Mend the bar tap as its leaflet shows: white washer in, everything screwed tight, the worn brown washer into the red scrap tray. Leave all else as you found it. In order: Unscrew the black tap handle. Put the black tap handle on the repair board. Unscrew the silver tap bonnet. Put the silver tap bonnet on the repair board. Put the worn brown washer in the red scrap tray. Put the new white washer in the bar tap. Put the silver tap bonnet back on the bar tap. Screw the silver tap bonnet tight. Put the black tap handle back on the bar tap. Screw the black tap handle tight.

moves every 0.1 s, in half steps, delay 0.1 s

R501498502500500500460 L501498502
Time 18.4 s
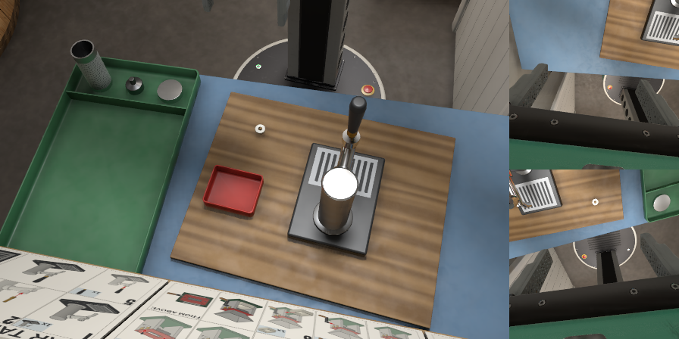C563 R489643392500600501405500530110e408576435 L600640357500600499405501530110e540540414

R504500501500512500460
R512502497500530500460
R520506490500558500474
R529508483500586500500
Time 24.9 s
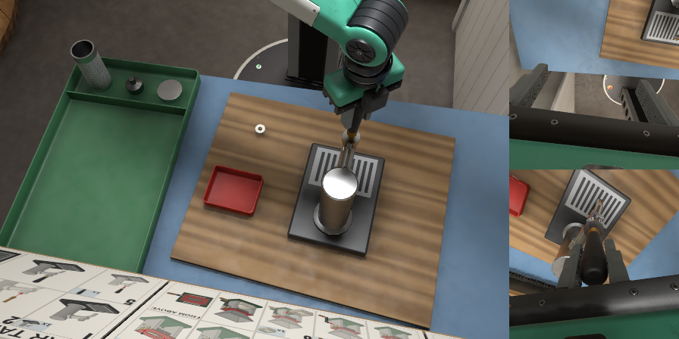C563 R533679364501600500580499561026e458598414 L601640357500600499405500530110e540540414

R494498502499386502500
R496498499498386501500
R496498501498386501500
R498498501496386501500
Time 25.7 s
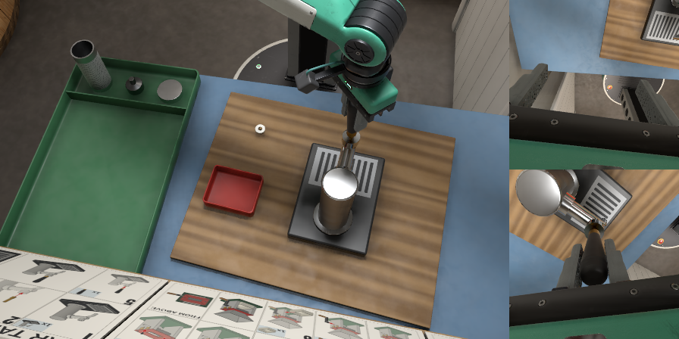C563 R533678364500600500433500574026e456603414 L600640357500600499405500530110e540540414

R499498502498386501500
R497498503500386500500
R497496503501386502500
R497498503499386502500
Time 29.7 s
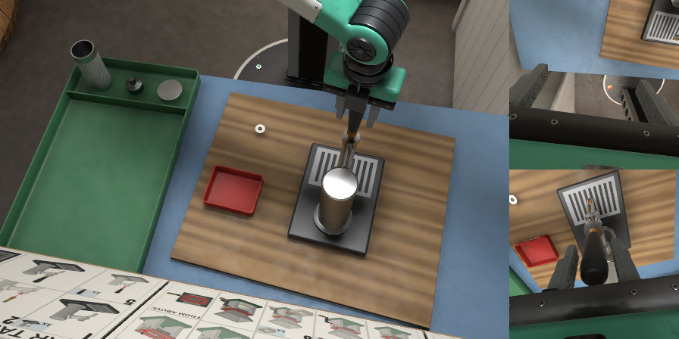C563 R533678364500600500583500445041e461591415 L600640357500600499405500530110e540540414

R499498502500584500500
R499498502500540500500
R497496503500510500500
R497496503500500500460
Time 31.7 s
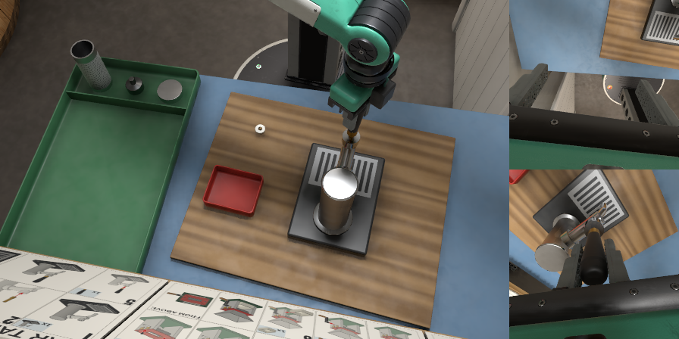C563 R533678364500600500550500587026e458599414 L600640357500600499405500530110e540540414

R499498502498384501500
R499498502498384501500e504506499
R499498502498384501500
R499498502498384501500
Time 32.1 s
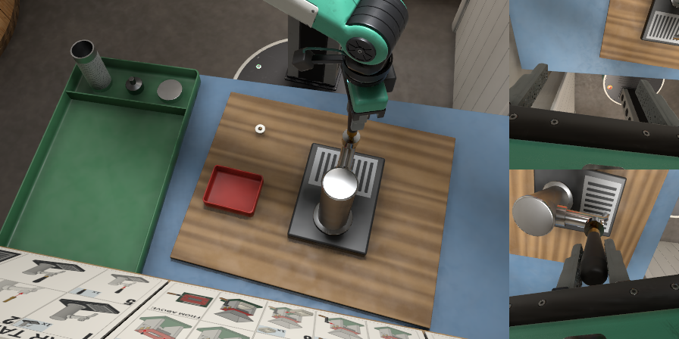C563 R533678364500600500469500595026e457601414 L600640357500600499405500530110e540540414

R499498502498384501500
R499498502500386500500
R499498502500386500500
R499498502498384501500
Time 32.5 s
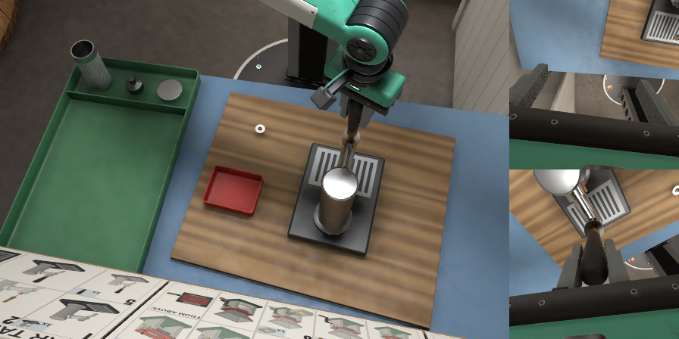C563 R533678364500600500409500541026e456603414 L600640357500600499405500530110e540540414

R499498502498384501500
R499498502498384501500
R499498502500384500500
R499498502500384500500
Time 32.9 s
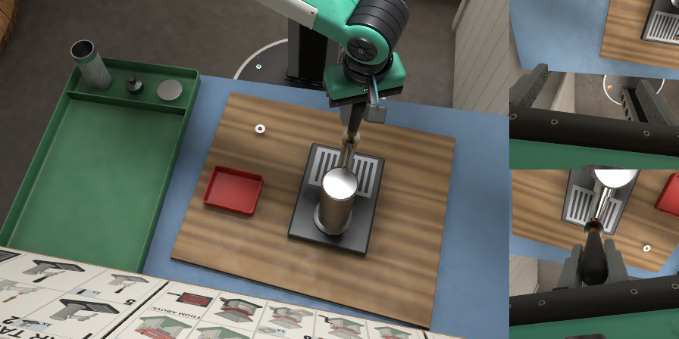C563 R533678364500600500409500459026e456605414 L600640357500600499405500530110e540540414

R499498502498414501500
R499498502498458501500
hold
hold
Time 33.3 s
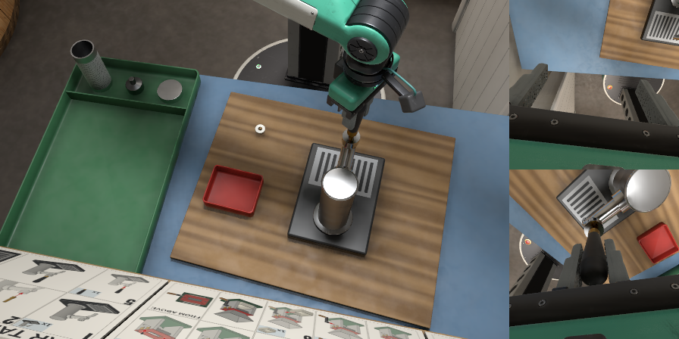C563 R534678364500600500431500428026e456606414 L600640357500600499405500530110e540540414

hold
hold
R497498503
R495496505
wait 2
R497496503500500500515
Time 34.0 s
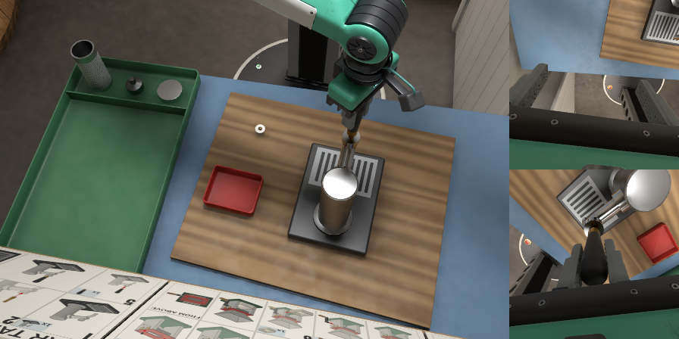C563 R533678364500600500431500428026e455606414 L600641357500600499405500530110e540540414

hold
hold
hold
hold
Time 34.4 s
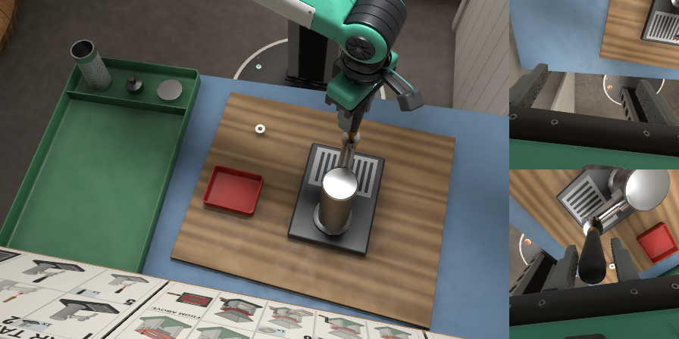C563 R533678364500600500431500428041e455606414 L600640357500600499405500530110e540540414

R501498504500528500500
R499498504500574500500
R499498502500604500500
R499498502502614499500e506494500
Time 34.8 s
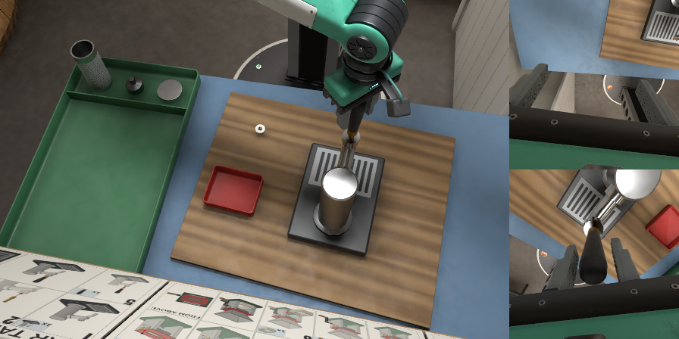C563 R533678364500600500407500464041e456605414 L600640357500600499405500530110e540540414

R499498502502616499500
R499498502500616500500
R499498504500614500500
R499498504499614498500
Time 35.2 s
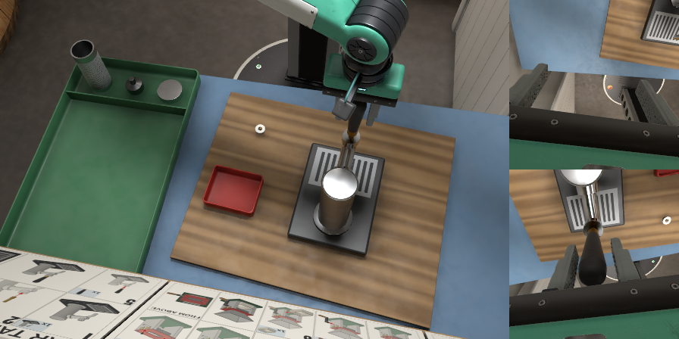C563 R533678364500600500411500545041e456603414 L600640357500600499405500530110e540540414

R499498504499614498500
R497498503500616500500
R499496502500616500500e510488499
R499496502500614500500
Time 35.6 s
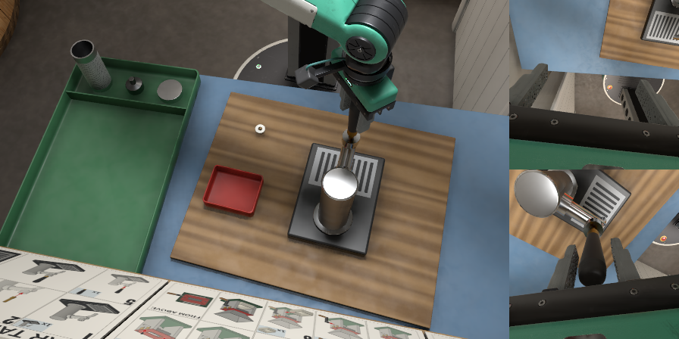C563 R533678364500600500473500596041e457601414 L600640357500600499405500530110e540540414

R499498504500614500500
R499498504499616498500
R499498502499616498500
R497498503500614500500
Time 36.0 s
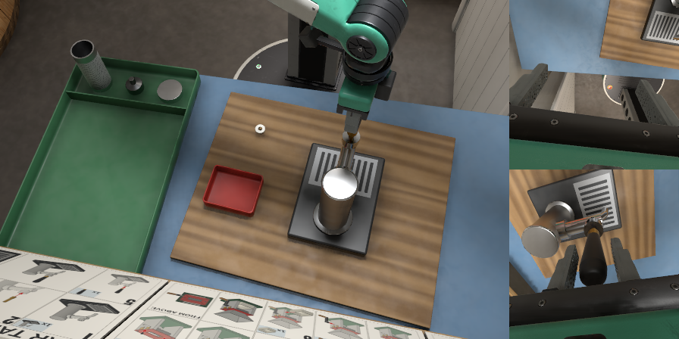C563 R533678364500600500554500584041e457599414 L600640357500600499405500530110e540540414

R499498504502614499500e513486501
R501498504500614500500
R499496502500616500500
R499496502500616500500
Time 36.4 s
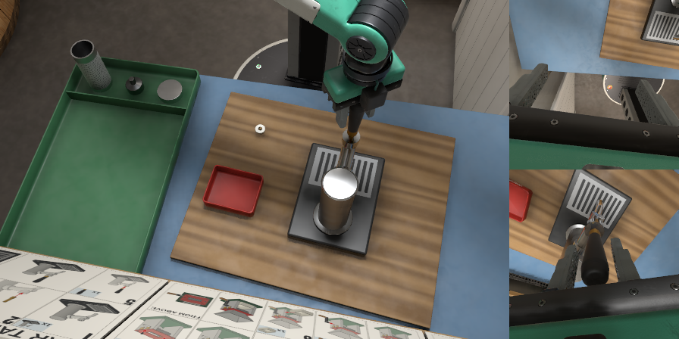C563 R533678364500600500598500518041e459595414 L600640357500600499405500530110e540540414

R497498503500616500500
R499498502500614500500
R499498504500614500500
R501498502499614498500
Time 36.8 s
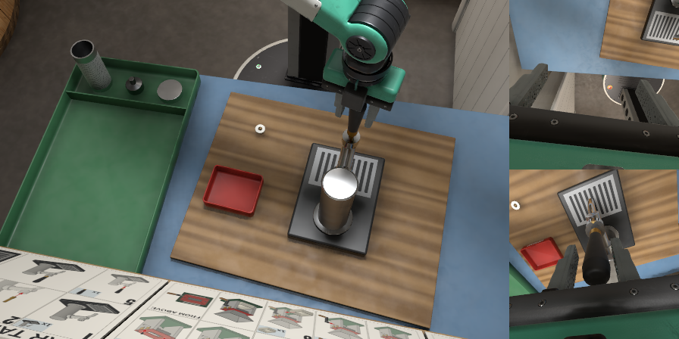C563 R533678364500600500579500439041e461592415 L600640357500600499405500530110e540540414

R499498504499586498500
R497498503500542500500
hold
R499498502500500500460
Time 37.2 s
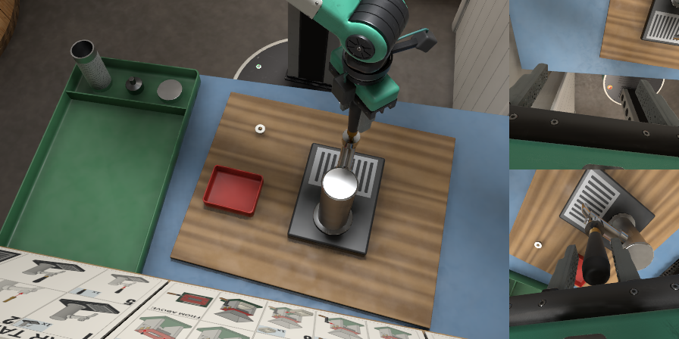C563 R533678364500600500549500413041e461590415 L600640357500600499405500530110e540540414

hold
hold
hold
hold
R499498502500472500500
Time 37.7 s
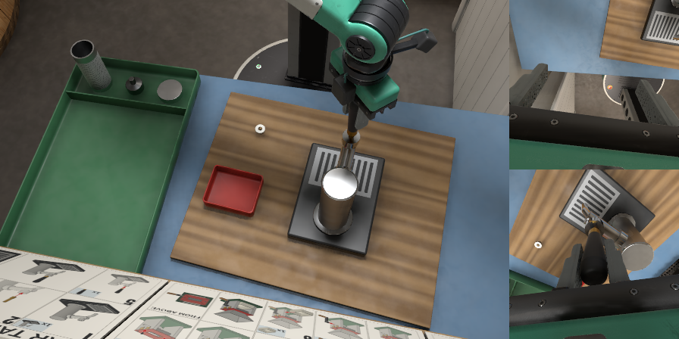C563 R533678364500600500550500413026e461590415 L600640357500600499405500530110e540540414

R499498502500426500500
R499498502500394500500
R497498505500386500500
R497498505500384500500
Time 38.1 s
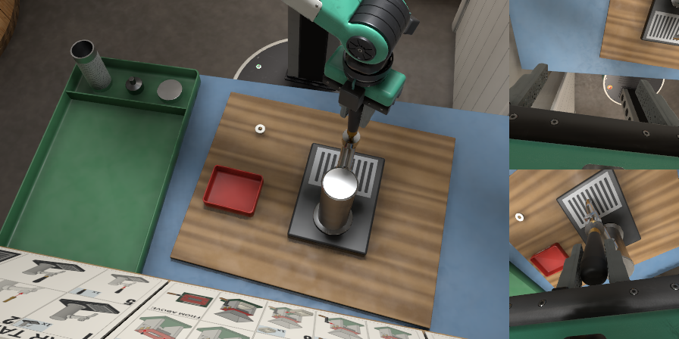C563 R533678364500600500592500461026e460593415 L600640357500600499405500530110e540540414

R499498504500384500500
R499498504500384500500
R499496504500386500500e499514498
R497496503499386498500
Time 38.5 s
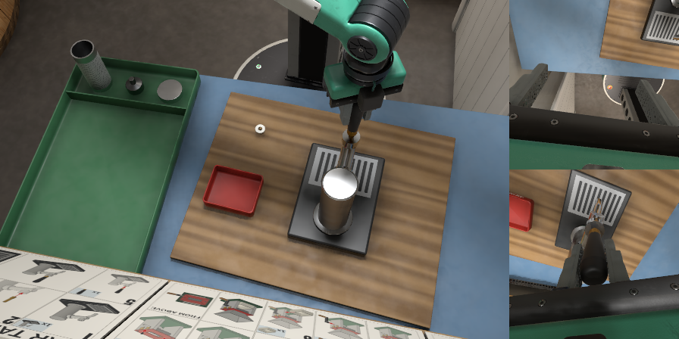C563 R533678364499600500590501543026e458597414 L600640357500600499405500530110e540540414

R499498502499384498500
R499498504500384500500
R499498504500384500500
R499498504500384500500
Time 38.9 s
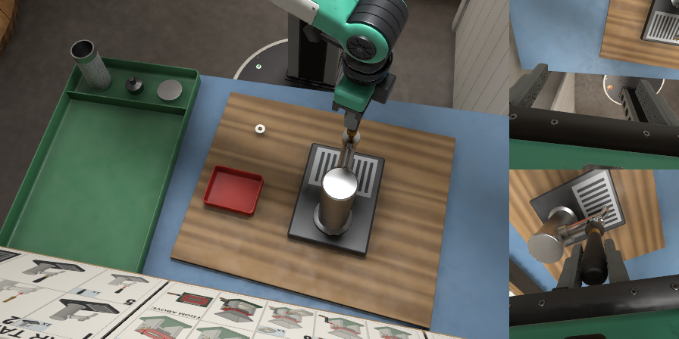C563 R533678364500600499529501596026e457599414 L600640357500600499405500530110e540540414

R499498504500384500500
R499498504500384500500
R497498505502384499500
R497498505502384501500
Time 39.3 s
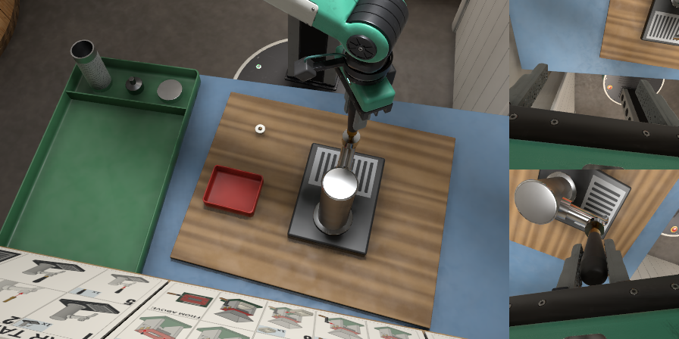C563 R533678364500600499448501585026e456602414 L600640357500600499405500530110e540540414

R497496505501386502500
R497496505501384502500
R497498505501384502500
R495498505501384502500e506508498
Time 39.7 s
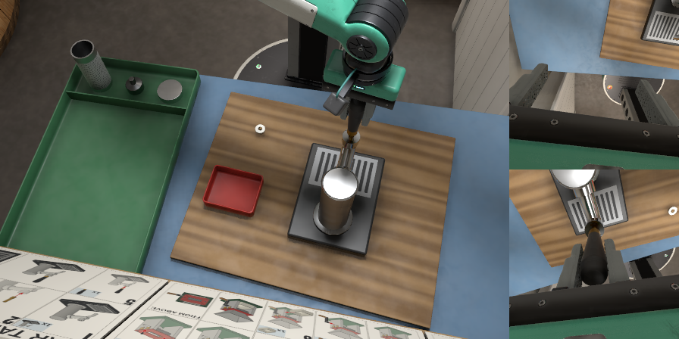C563 R534678364500600499402501519026e455604414 L600640357500600499405500530110e540540414

R495498505501384502500
R497498503501384502500
R497498503501386502500
R497498503499414502500
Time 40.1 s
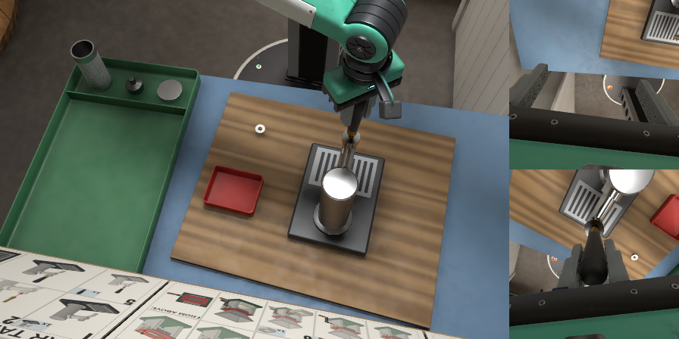C563 R533678364500600500420501440026e455606414 L600640357500600499405500530110e540540414

R497498503498458501500
hold
hold
R499498502501500502515
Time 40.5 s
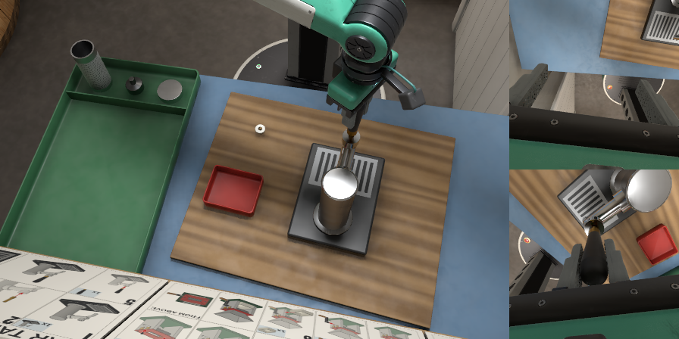C563 R533678365501600500433500426026e455606414 L600640357500600499405500530110e540540414

hold
hold
hold
hold
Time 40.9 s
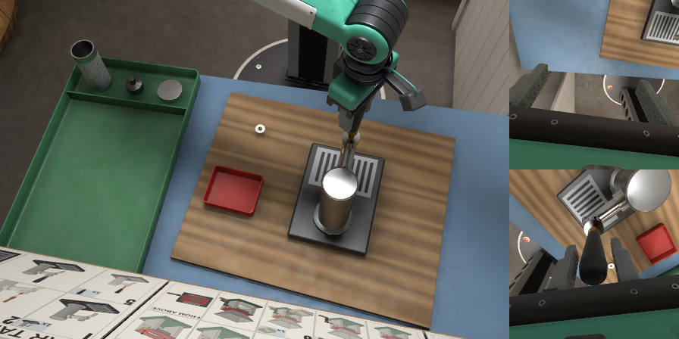C563 R533678364500600500433500426041e456606414 L600640357500600499405500530110e540540414

R499496502500528500500
R499498502500570500500
R499498502500596500500
R499498504500604500500
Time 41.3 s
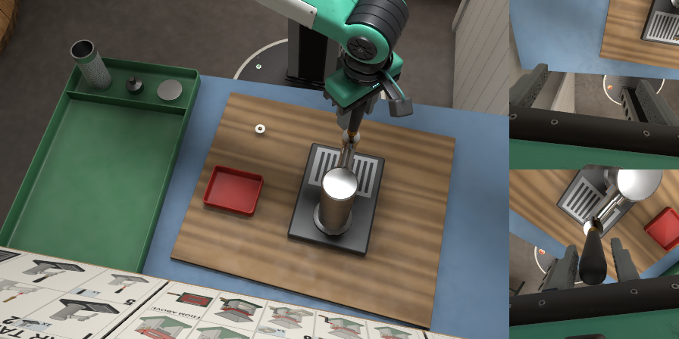C563 R533678364500600500409500459041e456605414 L600640357500600499405500530110e540540414

R497498503499606498500e502490499
R497498503499608498500
R499496502500608500500
R499498504500606500500
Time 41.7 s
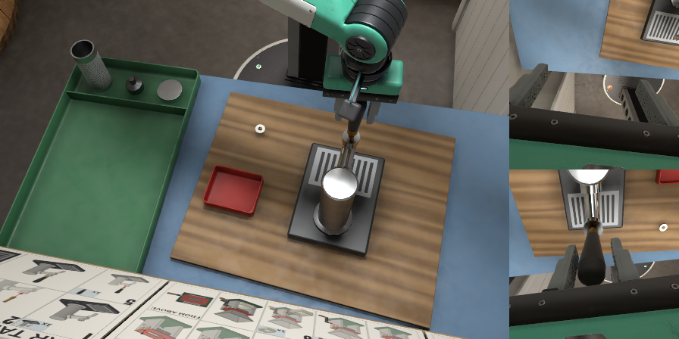C563 R533677364500600500406500535041e456603414 L600640357500600499405500530110e540540414

R499498502500606500500
R499498502500606500500
R499496504499606498500
R499498504499608498500
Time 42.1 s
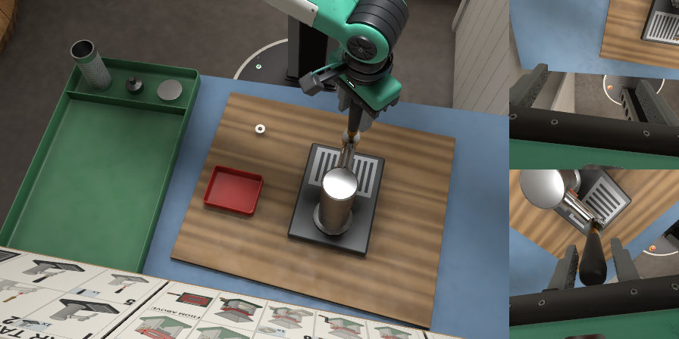C563 R533677364500600500457500590041e456601414 L600640357500600499405500530110e540540414

R499498502500608500500
R499498502502606499500
R499498502500606500500
R499498502500606500500e507486502
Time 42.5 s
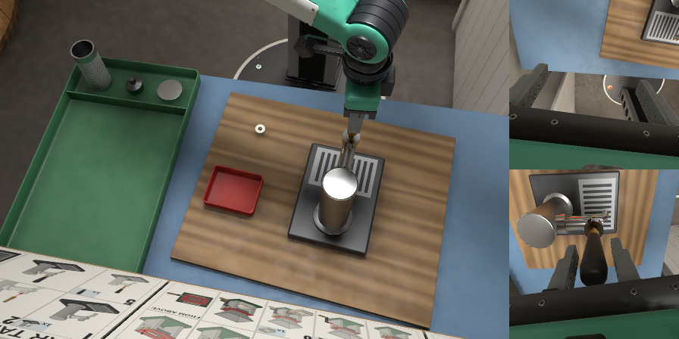C563 R533678364500600500532500595041e457600414 L600640357500600499405500530110e540540414

R499498504500606500500
R499496504500608500500
R499496504499606498500
R499498502499606498500
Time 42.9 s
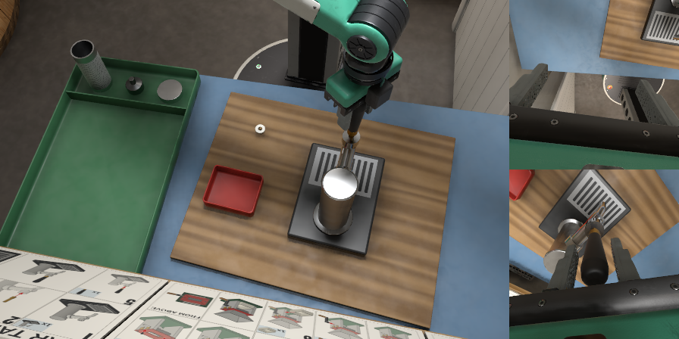C563 R533677364500600500589500545041e458596414 L600640357500600499405500530110e540540414

R497498503500606500500
R499498502500608500500
R499498502500606500500
R499498504502606499500
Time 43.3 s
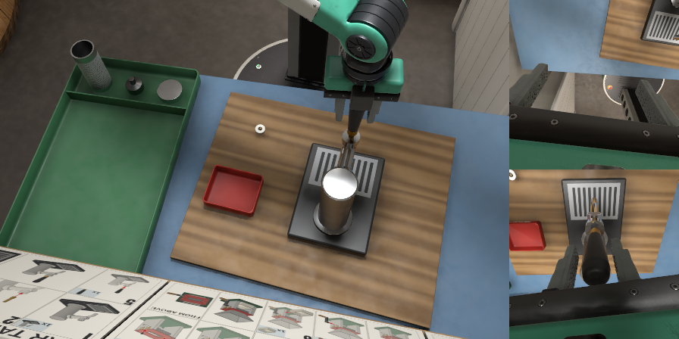C563 R533678364500600500595500470041e459594415 L600640357500600499405500530110e540540414

R499498504502606499500
R499498502500606500500
R499496502500580500500
R499498504500538500500
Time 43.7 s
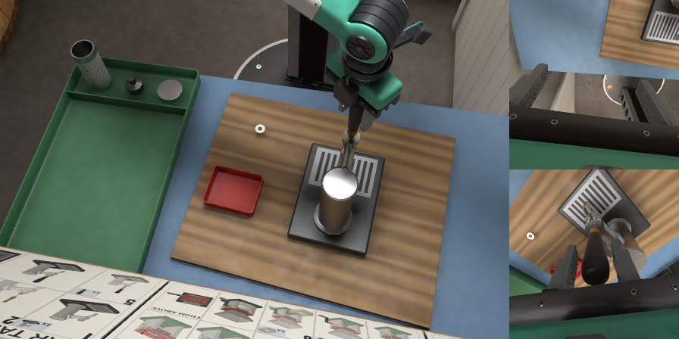C563 R533677364500600500553500415041e461591415 L600640357500600499405500530110e540540414

R499498504500510500500
R499498502500500500460
hold
hold
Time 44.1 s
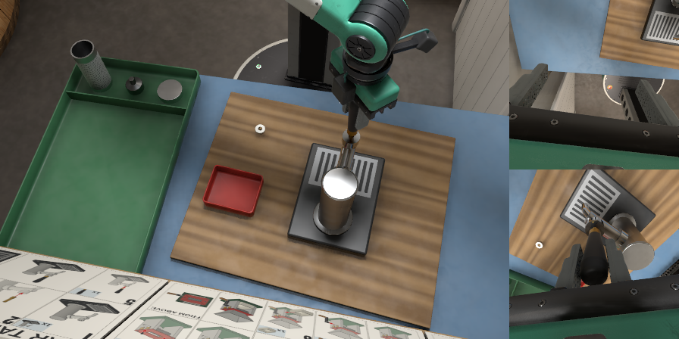C563 R533677364500600500549500413026e461591415 L600640357500600499405500530110e540540414

hold
hold
R499498502498472501500
R499498502498426501500
R499498502499394498500
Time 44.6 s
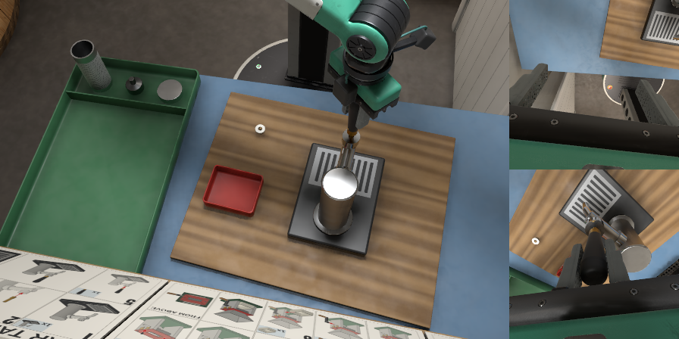C563 R533677364499600500569500427026e461592415 L600640357500600499405500530110e540540414

R499498502499386498500
R499498504499386498500e495516497
R499498504498384501500
R499498504500384500500
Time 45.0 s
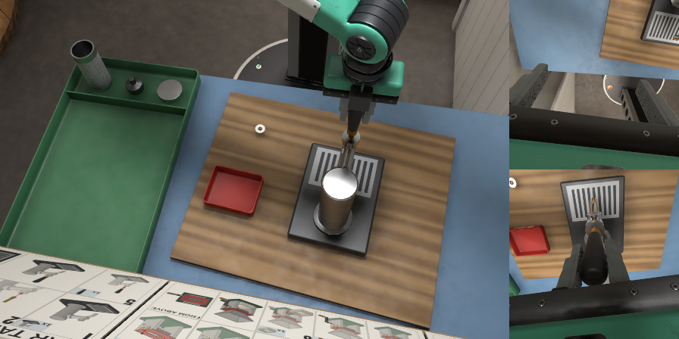C563 R533677364500600500600500502026e459594414 L600640357500600499405500530110e540540414

R499498504500386500500
R499498502499384498500
R499498504499384498500
R499498504502384499500
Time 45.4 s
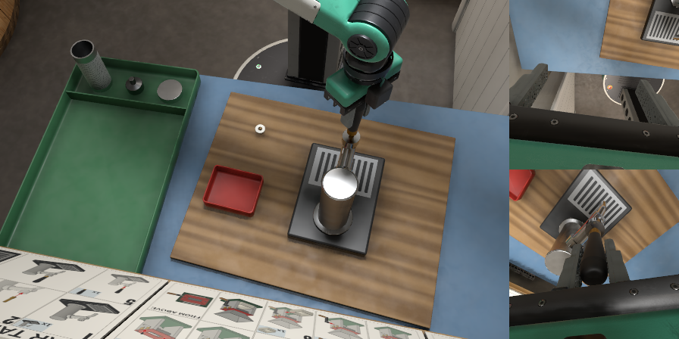C563 R533677364500600499566501575026e457598414 L600640357500600499405500530110e540540414

R499498504500384500500
R499498504502384499500
R499498504502386499500
R499498504502384499500
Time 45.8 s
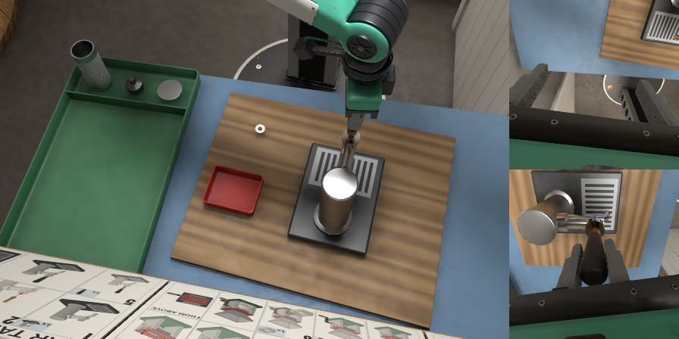C563 R533677364500600499488501599026e457601414 L600640357500600499405500530110e540540414

R498498507500384500500
R498498507500384500500
R497498505502384501500
R497498505502384501500e504506501
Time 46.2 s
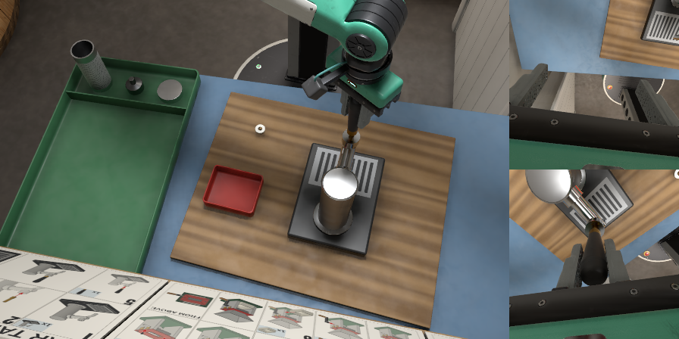C563 R533677364501600499418501557026e455603414 L600640357500600499405500530110e540540414

R497498505501386502500
R495496505499386502500
R495496504499384502500 L499496502
R495498504501384502500
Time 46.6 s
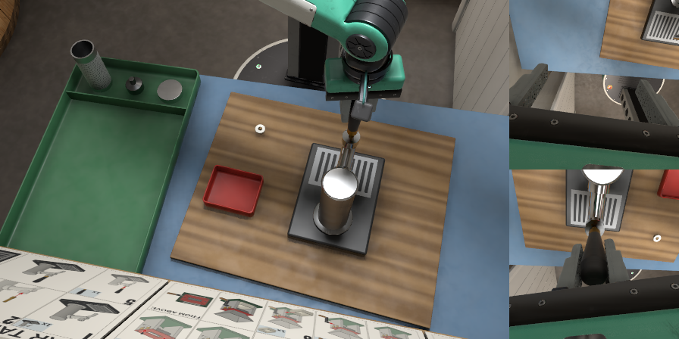C563 R534677364501600499402501478026e455604414 L600640357500600499405500530110e540541414

R497498503499384504500
R497498503499414502500
R497498503499458502500
hold
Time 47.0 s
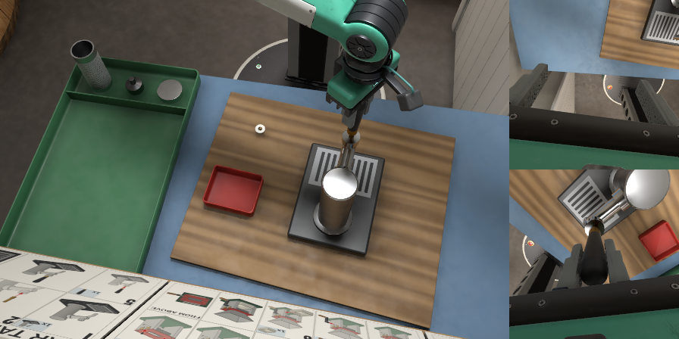C563 R533677365501600500432501427026e455606414 L600640357500600499405500530110e540541414

hold
R496498501501500502515
hold
hold
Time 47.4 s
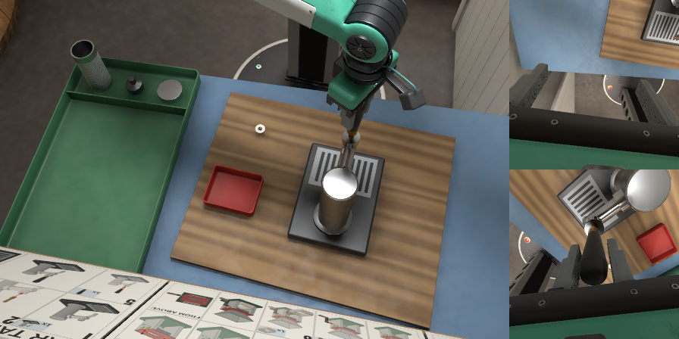C563 R533677364500600501433500426041e455606414 L600640357500600499405500530110e540541414

hold
hold
R499498504500530500500
R499498504500574500500
R499498502499606498500
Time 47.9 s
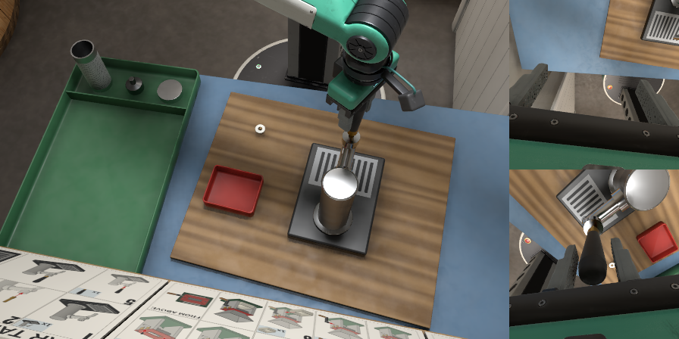C563 R533677364500600500422500437041e456605414 L600640357500600499405500530110e540541414

R499496502499614498500
R499496502500616500500
R499498504500616500500
R499498504500616500500
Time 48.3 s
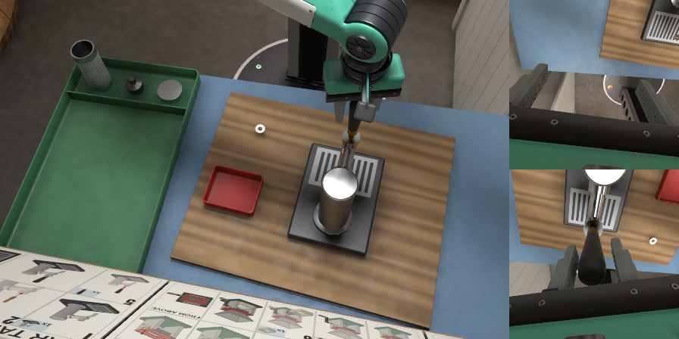C563 R533677364500600500401500514041e456604414 L600640357500600499405500530110e540541414

R499498502500616500500
R499498502500616500500e508492500
R499498502499616498500
R499496504499614498500
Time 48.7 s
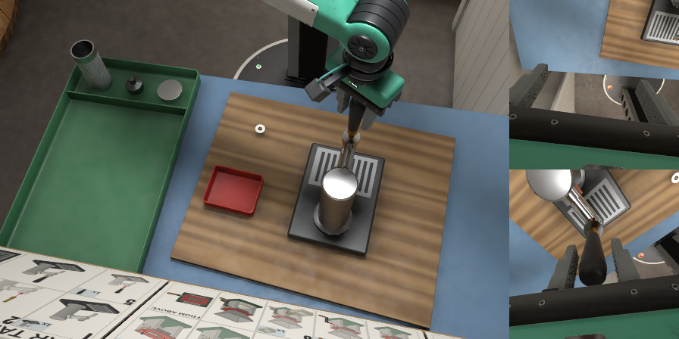C563 R533677364499600500444500583041e456602414 L600640357500600499405500530110e540540414

R499498504499614498500
R499498502500616500500
R499498502502616499500e509486502
R499498502502616499500
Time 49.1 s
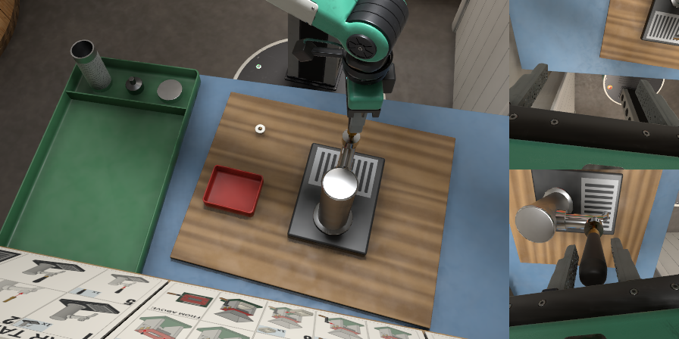C563 R533677364500600500524500597041e457599414 L600640357500600499405500530110e540541414

R499498504500616500500
R499496504500616500500
R499496504499614498500
R499498502500614500500
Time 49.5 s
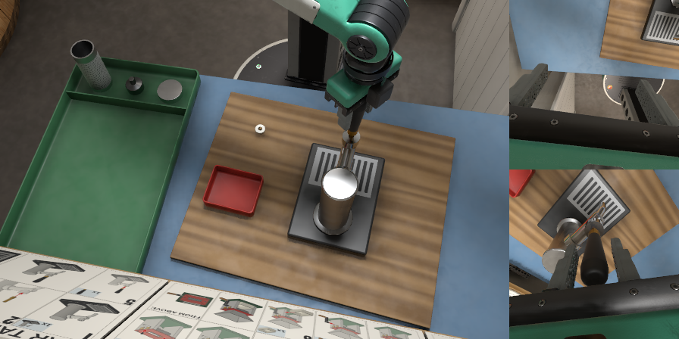C563 R533677364500600500588500547041e458596414 L600640357500600499405500530110e540541414

R497498503500616500500
R499498502500616500500
R499498502500616500500
R499498504500616500500
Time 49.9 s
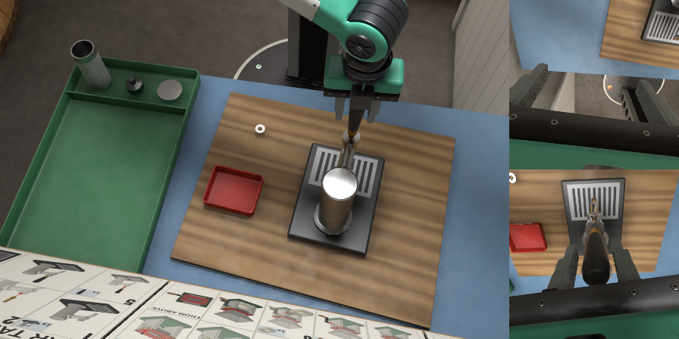C563 R533677364500600500594500466041e460593415 L600640357500600499405500530110e540541414

R499498502500614500500
R499498504500586500500
R499498502500542500500
hold
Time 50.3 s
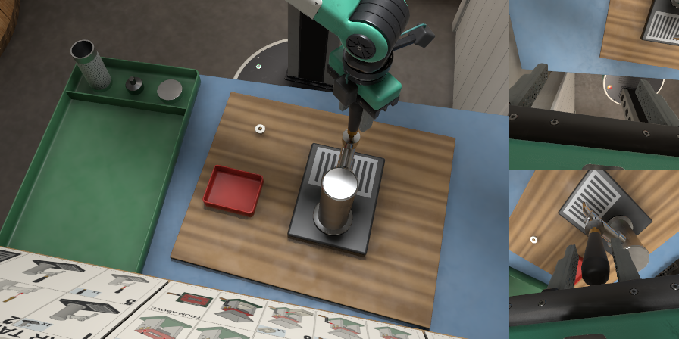C563 R533677364500600500550500414041e461590415 L600640357500600499405500530110e540541414

R499496502500500500460
hold
hold
hold
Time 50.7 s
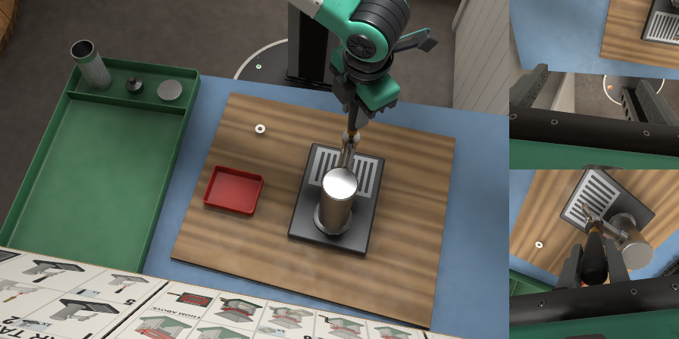C563 R533677364500600500549500413026e461590415 L600640357500600499405500530110e540541414

hold
R499498504500470500500
R499498502500426500500
R499498502499396498500
R497496503499386498500e495518495
